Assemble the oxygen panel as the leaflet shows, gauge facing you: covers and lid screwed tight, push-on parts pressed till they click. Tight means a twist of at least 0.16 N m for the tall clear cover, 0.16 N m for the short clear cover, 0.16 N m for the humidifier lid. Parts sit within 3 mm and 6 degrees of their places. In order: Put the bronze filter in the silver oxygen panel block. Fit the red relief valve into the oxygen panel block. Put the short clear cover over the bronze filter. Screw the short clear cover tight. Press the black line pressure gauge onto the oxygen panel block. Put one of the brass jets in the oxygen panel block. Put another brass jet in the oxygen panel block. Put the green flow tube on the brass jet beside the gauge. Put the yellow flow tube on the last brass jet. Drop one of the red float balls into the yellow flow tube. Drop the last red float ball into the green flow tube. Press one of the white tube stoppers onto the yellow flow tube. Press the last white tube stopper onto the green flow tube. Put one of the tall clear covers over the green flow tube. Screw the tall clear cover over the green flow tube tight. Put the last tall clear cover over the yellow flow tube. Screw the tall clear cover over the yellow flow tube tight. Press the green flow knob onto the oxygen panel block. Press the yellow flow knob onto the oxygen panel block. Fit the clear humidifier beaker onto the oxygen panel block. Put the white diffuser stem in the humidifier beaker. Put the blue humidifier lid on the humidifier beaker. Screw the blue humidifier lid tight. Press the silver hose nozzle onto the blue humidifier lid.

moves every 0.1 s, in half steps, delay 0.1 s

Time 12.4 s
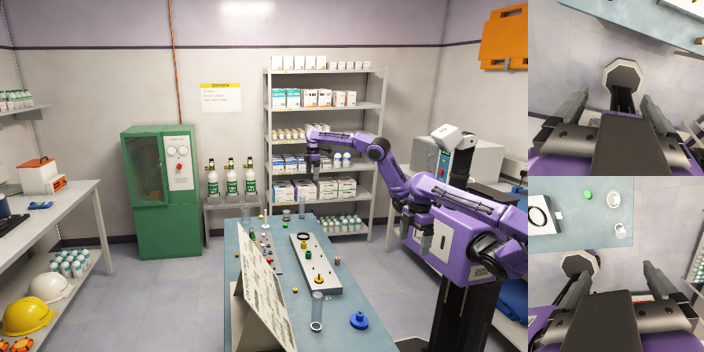C519 R560639652500600500476500597094e627590601 L623646485500600500476500597094e675606421

hold
R500496500 L500496500
R500488500e500488500 L500488500e500488500
R500474500e500474500 L500474500e500474500
R500460500e500458500 L500460500e500458500
R500448500e500450500 L500448500e500450500
R500436500e501446501 L500436500e501444501
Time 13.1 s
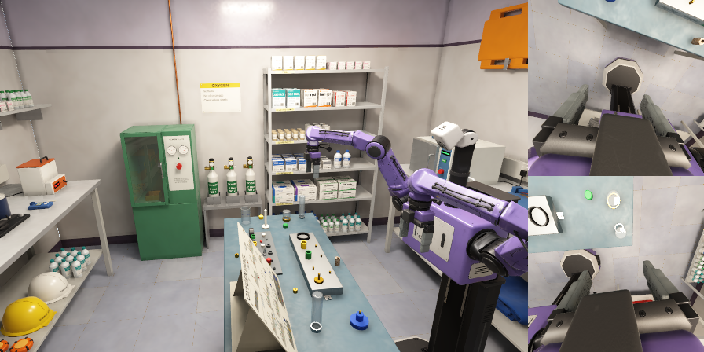C519 R560636652500600500476500597094e627586602 L623642485500600500476500597094e675603422

R500434500e501446501 L500434500e501442501
R500438500e501446501 L500440500e501444501
R503444500e501446501 L503446500e501446501
R500446500e501446501 L501446499e500446500
R500446500e500446500 L500444500e500446500
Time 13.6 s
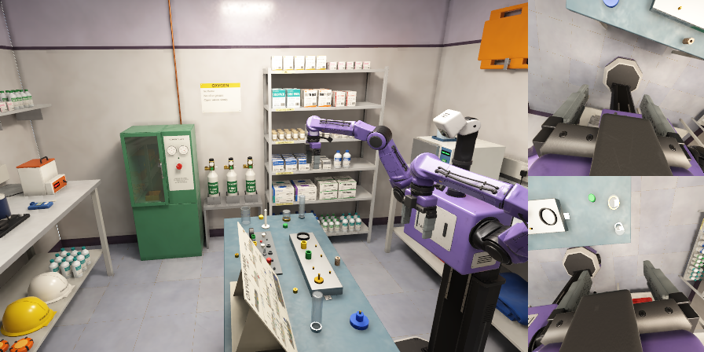C519 R560622652500600500476500597094e627573602 L623629485500600500476500597094e675589422

R500448500e500446500 L500446500e500446500
R500448500e500446500 L500448500e500446500
R500448500e500446500 L500448500e500446500
R500446500e500446500 L500446500e500446500
R500448500e499446499 L500448500e500448500
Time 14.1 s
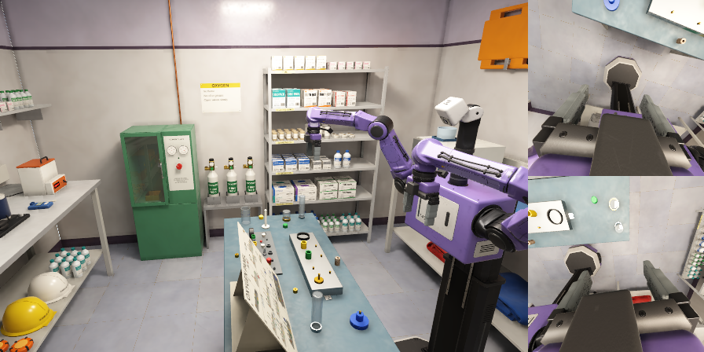C519 R560611652500600500476500597094e627562602 L623617485500600500476500597094e675577422

R500446500e500446500 L500448500e500448500
R500448500e500446500 L500448500e500448500
R500446500e500446500 L500448500e500448500
R503448500e501446499 L500446500e500448500
R503450500e500448497 L500450500e499448499
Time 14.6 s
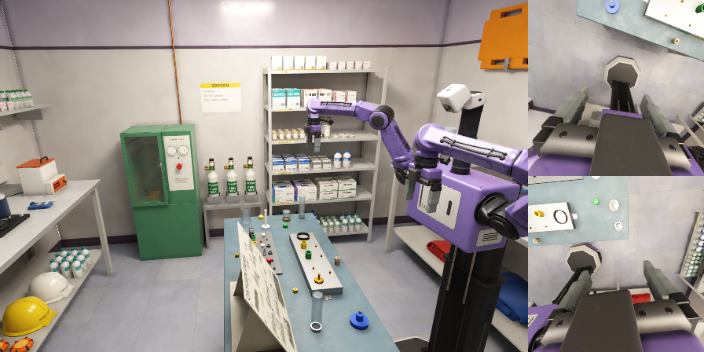C519 R560599652500600500476500597094e627550602 L623606485500600500476500597094e675566422

R501460499e499448496 L501460499e499452496
R500474500e497462497 L501474499e499466496
hold
hold
hold
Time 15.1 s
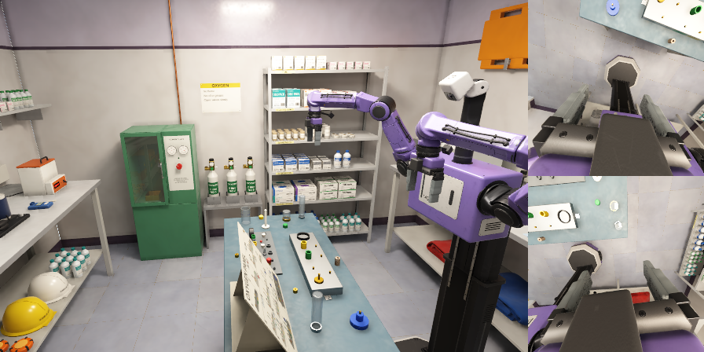C519 R560593652500600500476500597094e627543601 L623600485500600500476500597094e675560421

hold
L499500501
L493502499499496504500
L483504497500492508500
L469504494499488516500
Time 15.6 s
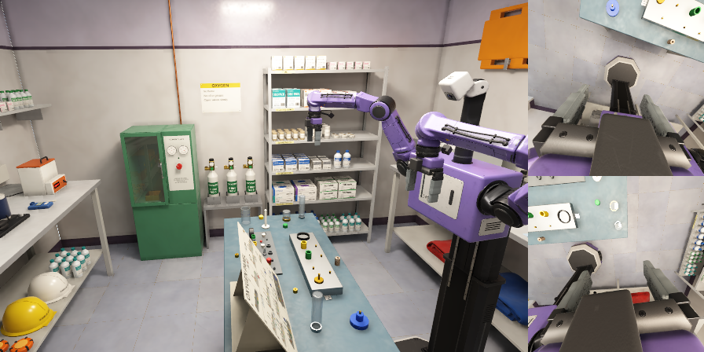C519 R560593652500600500476500597094e627543601 L622600485498600500474500597094e675560421

L456506493498482521500
L445506493500478528500
L434506490501472533500e504502499
L425504490504470538500e506502497
L415500488507466544500e507500499
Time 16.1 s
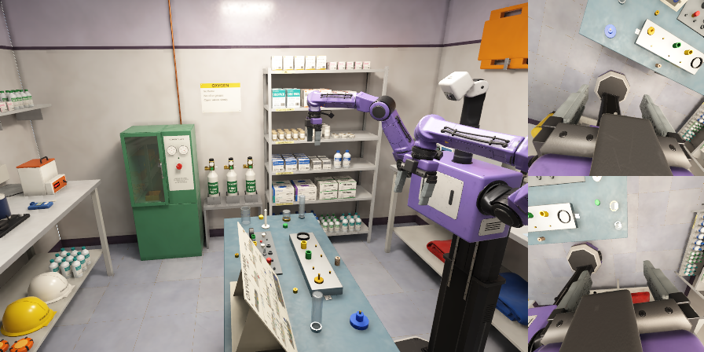C519 R560593652500600500476500597094e627543601 L612601484482598498461495592094e675561421

L407494491512466550500e506504494
L401488494517464554500e506504494
L398480497522466557500e504506493
L398472502529468561500e504508493
L401462511536472562500e506508492
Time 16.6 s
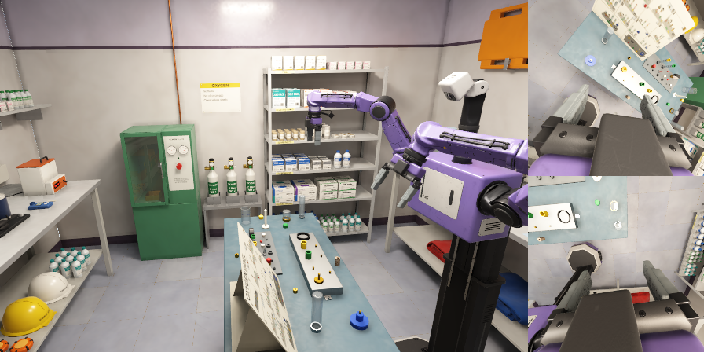C519 R560593652500600500476500597094e627543601 L592600482449586499446469578094e675561421

L408456521544476561500e506508492
L418450531551484560500e506508492
L429444542556492557500e506510492
L443442553561504553500e507510490
L461440566563514547500e506510492
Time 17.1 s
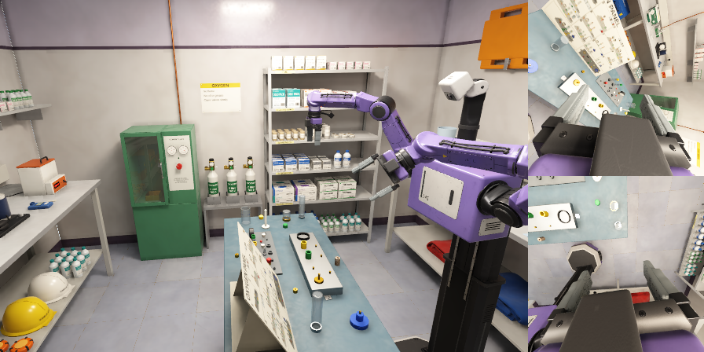C519 R560593652500600500476500597094e627543601 L573590488418555513459426552094e676562419

L480440579565528540500e506508492
L504444592562540531500e504508493
L526448603556554523500e501508493
L550460608548564514500e500506494
L573476608534574506500e499506496
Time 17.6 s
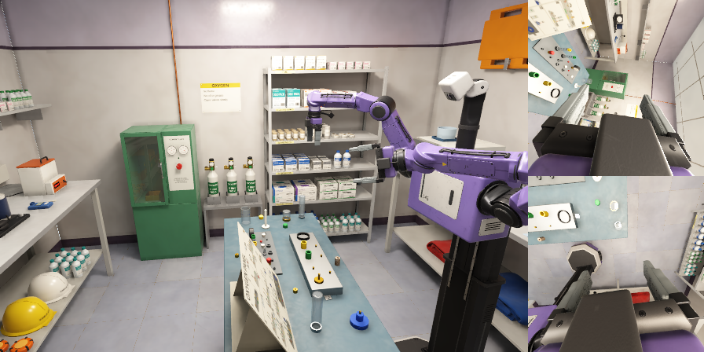C519 R560593652500600500476500597094e627543601 L572578506416520550488403519094e677563418

L593498599518580499500e496504499
L606520587503582492500e496502501
L613548566486580483500e494498503
L614576544469574477500e493498504
L609596516456566473500e491496506
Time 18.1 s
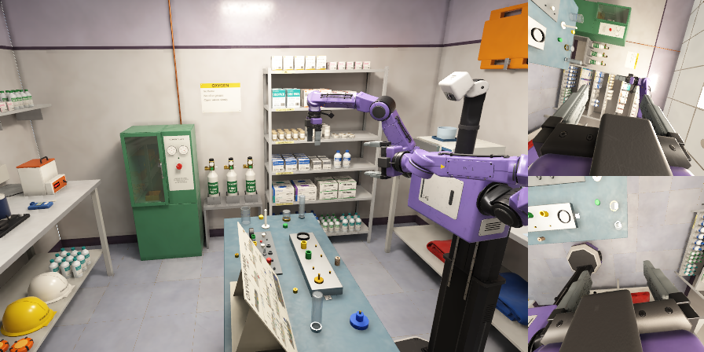C519 R560593652500600500476500597094e627543601 L591580524456518588493402517094e676564418

L600612488445558470500e491496506
L588620461437548467500e491494506
L574622435429538469500e490496507
L558618414424528471500e490494507
L543608398422518476500e491494506
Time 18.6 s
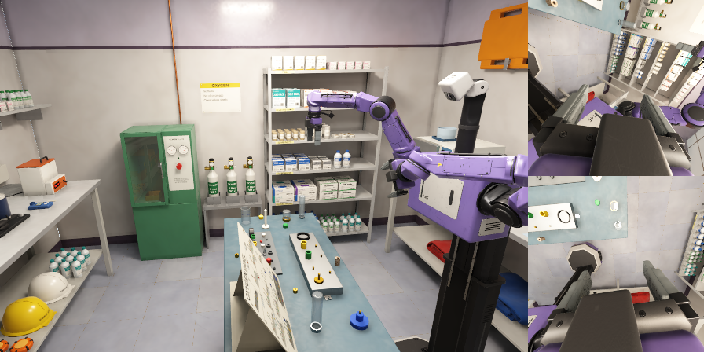C519 R560593652500600500476500597094e627544601 L612606517499563578486423562094e675563419

L529596387422510478500e491494506
L518580381425504484500e493494507
L509566381429500488500e493496507
L501550387434496493500e493494507
L495538395439494495500e493494507
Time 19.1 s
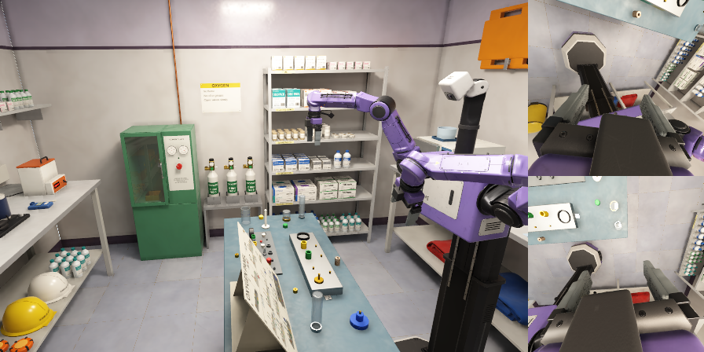C519 R560593652500600500476500597094e627543601 L616622494511592537481465592094e674563419

L491526405446494497500e493494507
L492516418455494500500e494496506
L492510432463494500500e496498504
L493506450472494503500e497498503
L495504466482496501500
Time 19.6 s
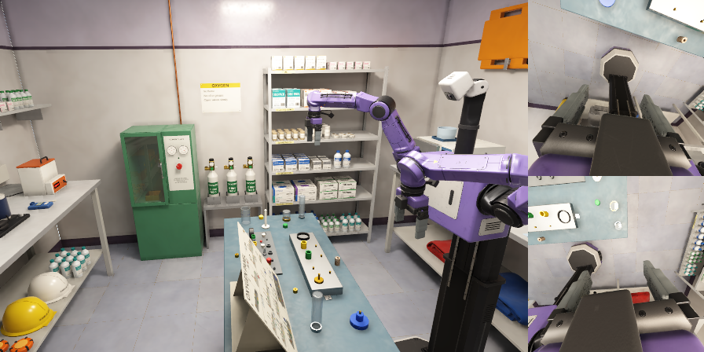C519 R560593652500600500476500597094e627543601 L614626478510599509477494597094e673562420

L497500483490498501500
hold
hold
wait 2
R500506494499502499500
R500522486497504494500e497502506
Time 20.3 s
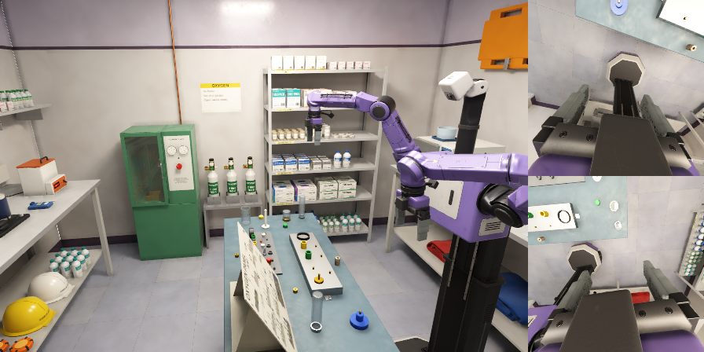C519 R560593652500600500476500597094e627543601 L613626475510599503476500597094e673562421

R500546475493506487500e496504510
R502570459490508482500e493506518
R505592442487510476500e491508523 L500500500
R509608421486512472500e490512527
R516616403487512465500e489514531
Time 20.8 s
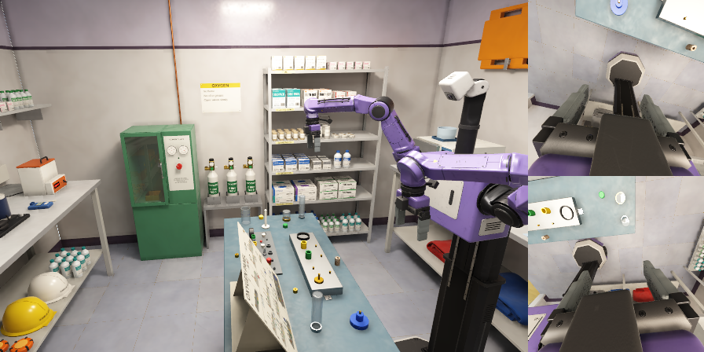C519 R560603646509599495481507598094e626544604 L613626475510599503476500597094e673562421

R525618383490510462500e487516532
R533614366495508460500e488516537
R543604350497502463500e488516540
R552588342503498469500e491518542
R559568338509492475500e493518544
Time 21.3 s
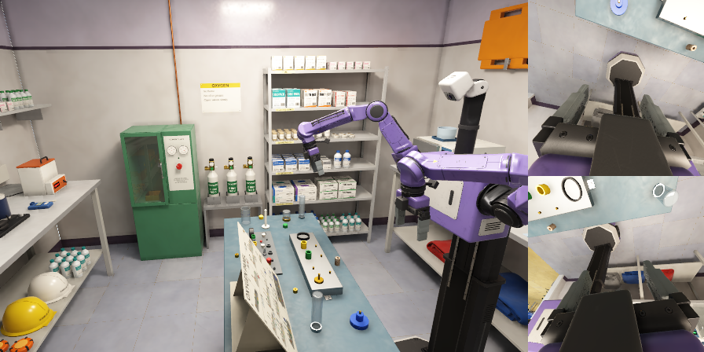C519 R565628622534593488491516598094e623547610 L613626475510599503476500597094e673562420

R564548338511488483500e496520544
R566528342513486493500e496520544
R566510353513486504500e498520544
R563494365511486514500e501520544
R559480377508488523500e504520544
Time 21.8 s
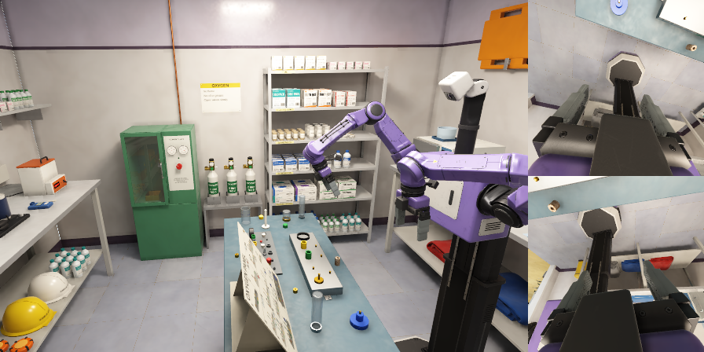C519 R578638588546589499485509598094e622551619 L613626475510599503476500597094e673562420

R553468391504490530500e505518542
R546462407500492534500e505518540
R540460421497494534500e507516535
R531462435496498533500e505516531
R526464449494500528500e506514525
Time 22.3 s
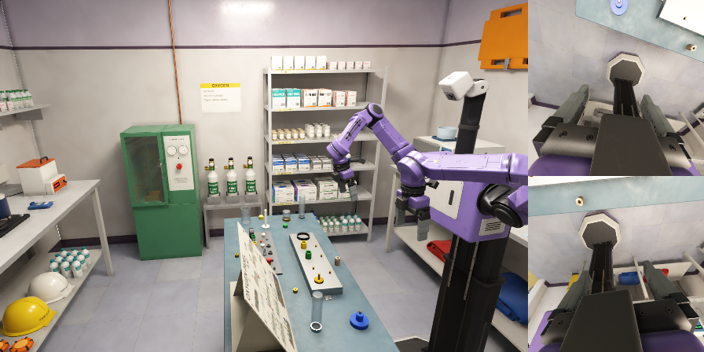C519 R590632564524597506476500597094e623555628 L614626475510599503476500597094e673562420

R519470462494500523500e504510521
R514478475494500517500e503508514
R507488484e501504510
hold
hold
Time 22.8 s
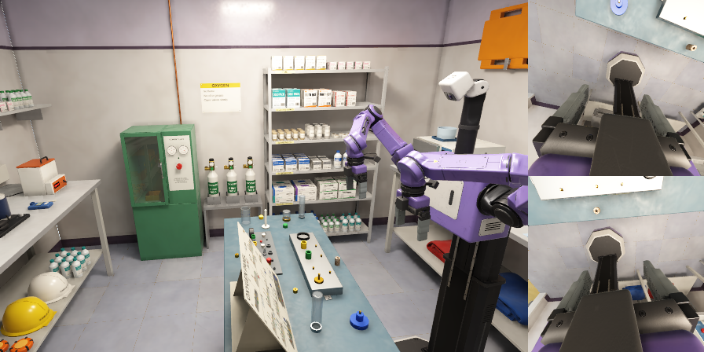C519 R593626557510599503476500597094e624557630 L614626475510599503476500597094e673562420

R500500500500500500500
hold
hold
B500500497
B500500489
B500500475
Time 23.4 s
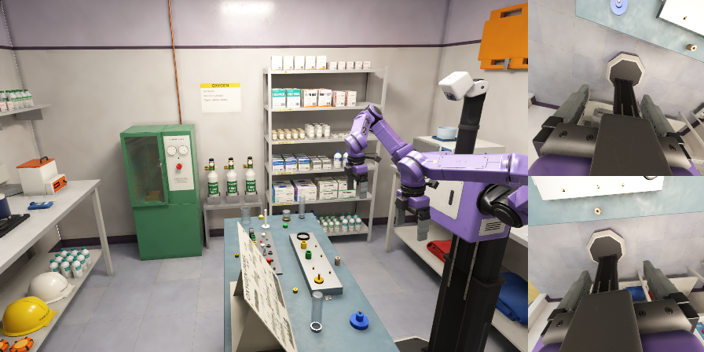C519 R593626558510599502476500597094e624557631 L613626475510599503476500597094e672562421

R500500503 B500500459
L499500504 B500500445
R500500506 B500500435
B500500427
L500498503 B500500421
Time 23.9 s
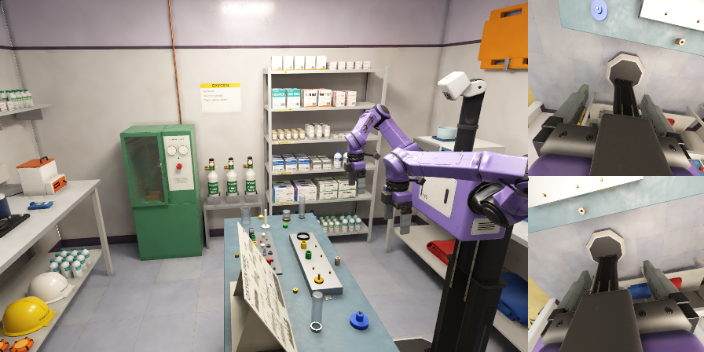C519 R597626572510599501491500600094e638557640 L605626488510599501490500600094e655562425

B500500418
R501500501 B500500419
R501500501 B500500423
L500500500 B500500430
B500500439
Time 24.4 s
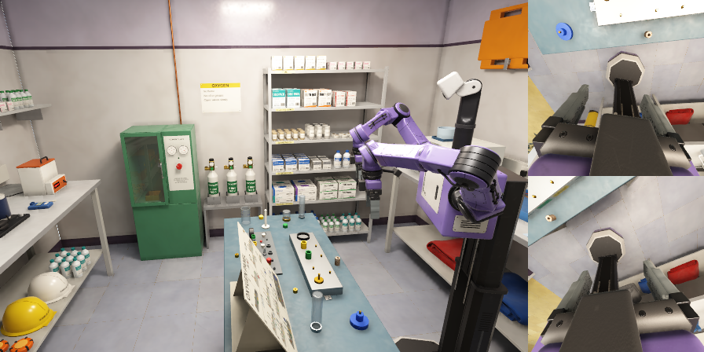C519 R610626598510599498518500598094e668557652 L594626514510599499518500598094e626562440

B500500450
B500500463
R499498496 L500500497 B500500478
L501500496 B502500492
L500500494 B511500499
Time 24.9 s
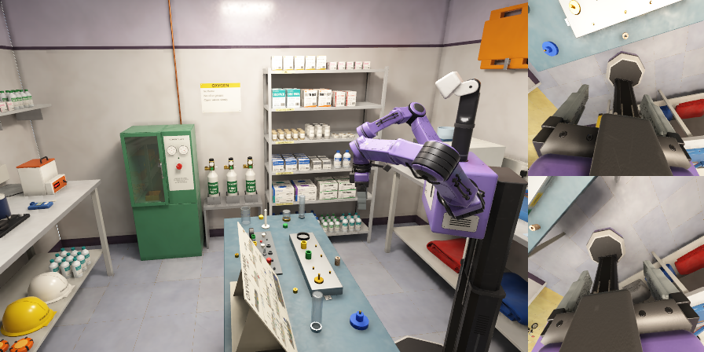C519 R621626611509599496534500594094e686557655 L592626531510599497533500594094e611562453

R497500497 B524500501
B539500500
B551500500
L487504507499500499500 B561500500
B566500500
